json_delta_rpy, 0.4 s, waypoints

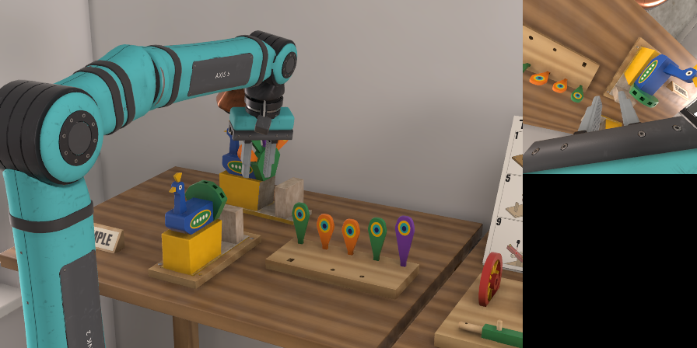R 601 -70 202, 10 15 -98, -54 84 8, 30. Base. Camera -848 -605 745, 89 32 -34, 34 -94 -1

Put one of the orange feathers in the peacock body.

{"arm": {"position": {"x": 48.7, "y": -82.0, "z": -46.0}, "rotation": {"roll": 2.4, "pitch": -6.6, "yaw": 28.3}}}
